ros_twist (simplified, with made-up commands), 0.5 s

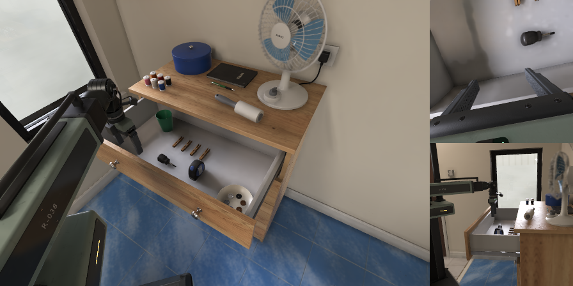R 173 563 111, 0 0 -100, 71 -70 0, 98. Camera 395 -87 724, 13 68 -72, 97 -23 -4

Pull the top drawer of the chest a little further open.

twist: {linear: {x: -0.023, y: -0.024, z: -0.001}, angular: {x: 0.00, y: 0.00, z: 0.00}}
gripper: {position: 0.098}
